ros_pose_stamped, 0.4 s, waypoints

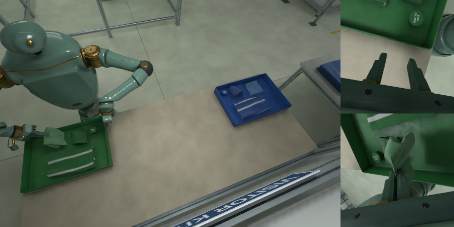R 342 -174 182, 0 52 -85, -1 -85 -52, 2. L 371 177 184, 0 -31 -95, -100 0 0, 40. Base. Camera 876 389 1094, -42 19 -89, 35 94 4
right_pose: {position: {x: 0.3421, y: -0.1740, z: 0.1820}, orientation: {x: -0.963, y: 0.003, z: 0.001, w: 0.270}}
right_gripper: {position: 0.0025}
left_pose: {position: {x: 0.3713, y: 0.1766, z: 0.1836}, orientation: {x: 0.698, y: -0.698, z: 0.112, w: 0.113}}
left_gripper: {position: 0.0402}
base: {forward: 0.0000, left: 0.0000, turn_left: 0.000}

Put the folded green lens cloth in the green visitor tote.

right_pose: {position: {x: 0.3419, y: -0.1891, z: 0.1086}, orientation: {x: -0.940, y: 0.004, z: -0.002, w: 0.341}}
right_gripper: {position: 0.0030}
left_pose: {position: {x: 0.3714, y: 0.1768, z: 0.1834}, orientation: {x: 0.698, y: -0.698, z: 0.111, w: 0.113}}
